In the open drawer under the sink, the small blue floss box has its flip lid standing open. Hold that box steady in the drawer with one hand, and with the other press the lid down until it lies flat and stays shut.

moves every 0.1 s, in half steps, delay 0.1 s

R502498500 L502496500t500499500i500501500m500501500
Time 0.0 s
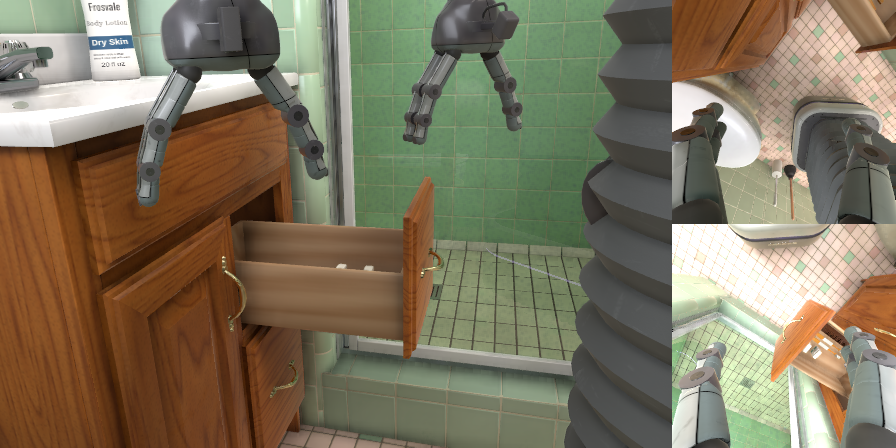C519 R540527422500600500408500462126t500425646i512574647m488574647e636477413 L477527364500600500592500538126t500575645i512426647m488426647e479483269

R498500502504496504500t500506500i500494500m500494500 L504494514498510500500t500494500i500506500m500506500
R492504506508492510500t500512500i500489500m500489500 L511490536492524502500t500488500i500512500m500512500
R488506510510490512500t500511500i500489500m500489500 L514486550490532502500t500488500i500511500m500511500e450502580
R486508510510490514500t500510499i500490499m500490499 L516484554488536502500t500490500i500511500m500511500e435484584
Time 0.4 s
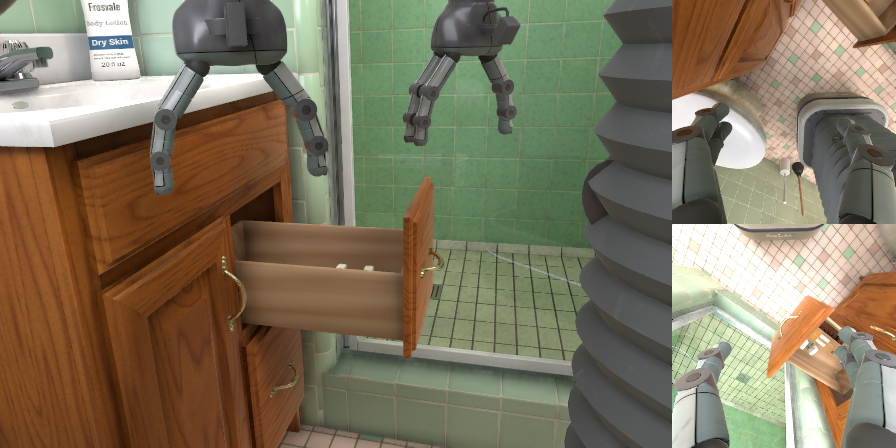C519 R538529424495600505410497457111t500435646i512564647m488564647e637478413 L479526371499600495597502524111t500564646i512437647m488437647e473484279

R484506511510490514500t500507500i500489500m500489500 L514486554488538502500t500493500i500511500m500511500e431472588
R486506510512488514500t500506500i500489500m500489500 L514486552490536500500t500495500i500511500m500511500e439470586
R486506510512488514500t500505500i500488500m500488500 L514488552490534500500t500495500i500511500m500511500e451472586
R484506511510488514500t500506500i500489500m500489500 L514488554490536500500t500494500i500511500m500511500e461472587
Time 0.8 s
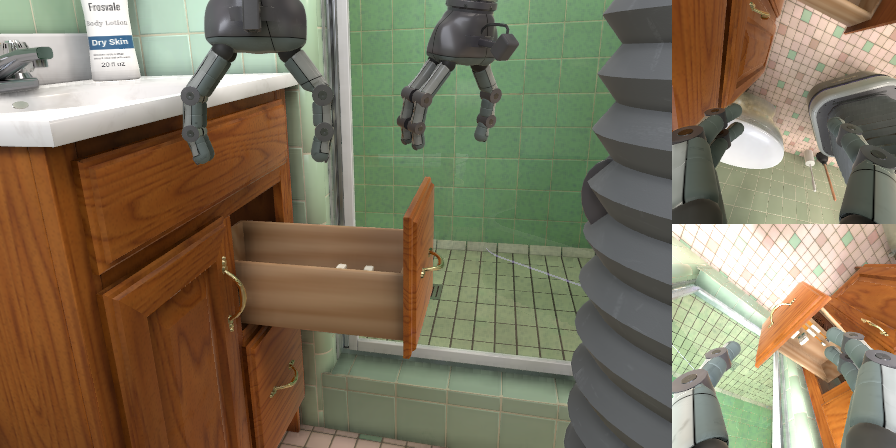C519 R535531426484598512414493449091t500443646i512551647m488551647e640478413 L482524382495599487600505497090t500557646i512449647m488449647e460478298

R482504513510490514500t500507500i500489500m500489500 L514486554490536500500t500493500i500511500m500511500e469470587
R482506511510490512500t500508500i500489500m500489500 L514488552490536500500t500492500i500511500m500511500e475470585
R482504511510490512500t500509500i500495500m500495500 L514490552492536500500t500491500i500505500m500505500e481468581
R480506511512488512500t500509500i500495500m500495500 L514490554492536500500t500491500i500505500m500505500e487466582
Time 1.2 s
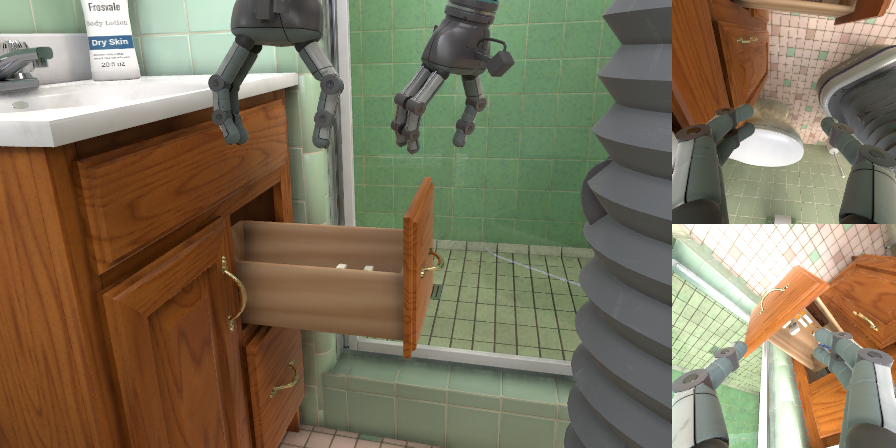C519 R531532429476596517419489443072t500451646i512540647m488540647e641478413 L484522392491598482596504473072t500549646i512460647m488460647e455473311

R480506511510488512500t500509500 L514490554492536500500t500491500i500503500m500503500e491464580
R480504509510490512500t500498500i500498500m500498500 L514492552492536500500t500492500e494462578
R480502511510490512500t500505499i500493499m500493499 L514492552490536500500t500496499i500507499m500507499e498458578
R478502509510488512500t500503500i500499500m500499500 L512492552490536502500i500501500m500501500e502456576
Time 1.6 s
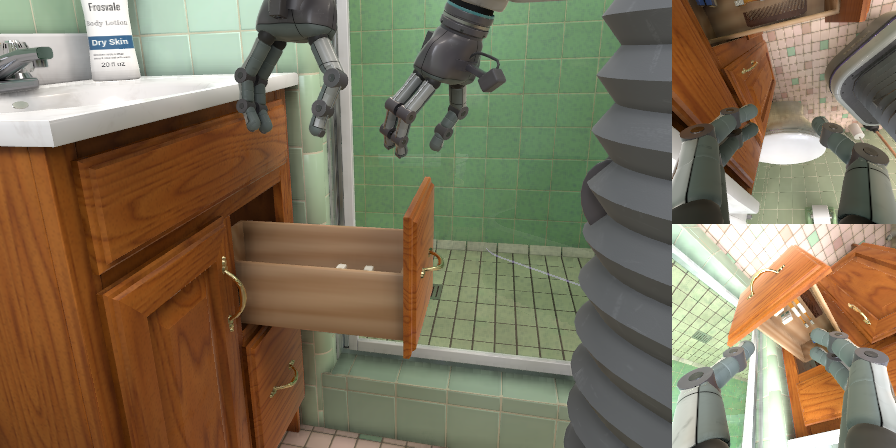C519 R526534431466592522424488436063t500457646i512537647m488537647e641478413 L486521404485596478585502448059t500539646i512463647m488463647e452465328

R476504511510488512500t500506499i500496499m500496499 L512492552492536500500t500496499i500503499m500503499e508456572
R476504511508490512500t500503500i500503500m500503500 L510494550492534500500t500498500i500498500m500498500e516470564
R476502511508490512500t500501500 L510494550492536500500
R476504509510490510500 L512496550492536500500
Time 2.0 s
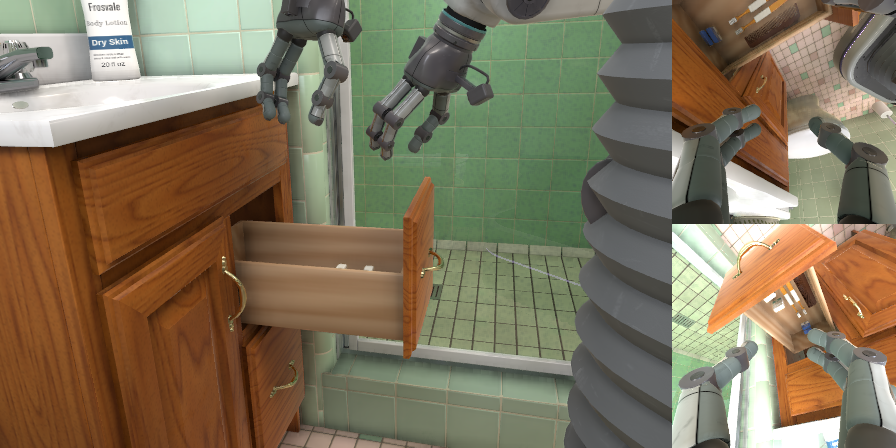C519 R520535434457587525431487429056t500462645i512535646m488535646e641478412 L488520415478595476568498427053t500536645i512466646m488466646e454456343

R474502509510490510500 L510494552492536500500
R474500509508490510500 L510496552492536500500
R472500511508488510500 L510498550492536500500
R472500511508488510500 L510498550492536500500
